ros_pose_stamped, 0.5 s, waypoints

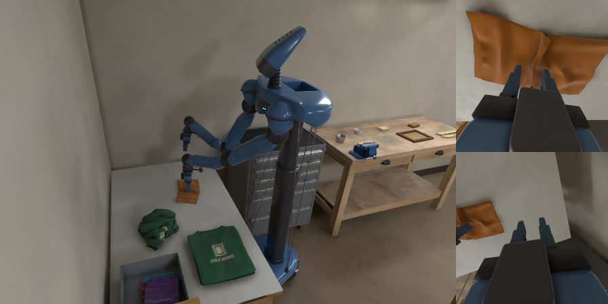R 477 -473 193, 16 -10 -98, -10 -99 9, 30. L 493 -192 34, 0 1 -100, -17 -99 -1, 44. Base. Camera 669 1450 1206, -23 -85 -48, -97 25 3
right_pose: {position: {x: 0.4772, y: -0.4735, z: 0.1926}, orientation: {x: 0.994, y: -0.048, z: 0.082, w: 0.049}}
right_gripper: {position: 0.0300}
left_pose: {position: {x: 0.4926, y: -0.1917, z: 0.0342}, orientation: {x: -0.997, y: 0.083, z: 0.001, w: 0.004}}
left_gripper: {position: 0.0435}
base: {forward: 0.0000, left: 0.0000, turn_left: 0.000}

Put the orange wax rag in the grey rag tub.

right_pose: {position: {x: 0.4773, y: -0.4737, z: 0.1924}, orientation: {x: 0.994, y: -0.048, z: 0.082, w: 0.048}}
left_pose: {position: {x: 0.4930, y: -0.1925, z: 0.0155}, orientation: {x: -0.997, y: 0.083, z: -0.001, w: 0.000}}
base: {forward: -0.0001, left: 0.0002, turn_left: 0.000}
